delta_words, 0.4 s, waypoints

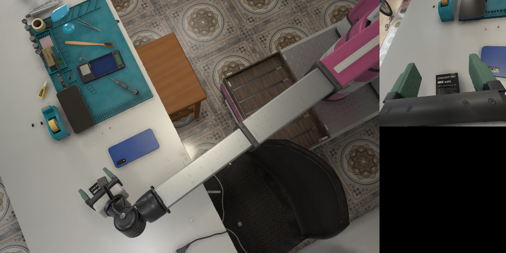R -283 1012 21, -67 47 57, 70 15 70, 83. Camera 1866, 0 98 19, 100 0 0

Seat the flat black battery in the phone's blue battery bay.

R right 3 down 47 near 32 tipnear 1 cw 3 tipright 13
